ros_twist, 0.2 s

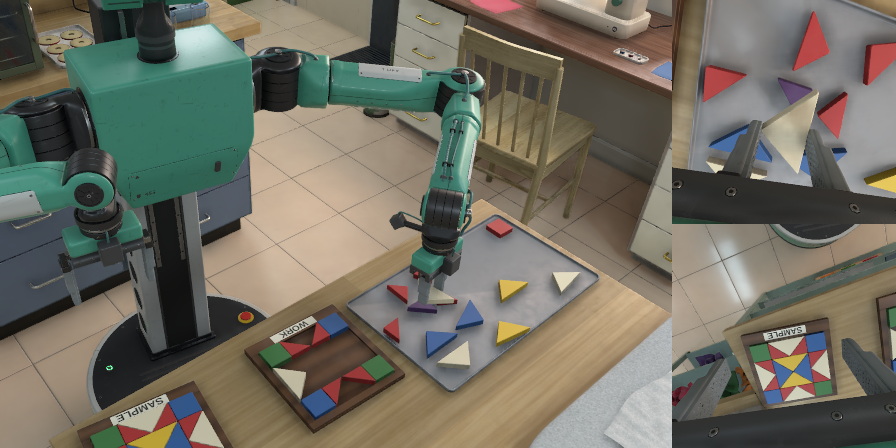R 443 -233 1042, 0 0 -100, 0 100 0, 110. L 557 352 858, 1 0 -100, -31 95 0, 44. Base. Camera 1350 -375 1853, -67 41 -62, 50 86 4

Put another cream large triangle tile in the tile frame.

right_twist: {linear: {x: 0.000, y: -0.002, z: 0.000}, angular: {x: 0.00, y: 0.00, z: 0.00}}
right_gripper: {position: 0.110}
left_twist: {linear: {x: 0.007, y: -0.237, z: -0.002}, angular: {x: 0.01, y: 0.03, z: -0.26}}
left_gripper: {position: 0.038}
cmd_vel: {linear: {x: 0.000, y: 0.000}, angular: {z: 0.00}}
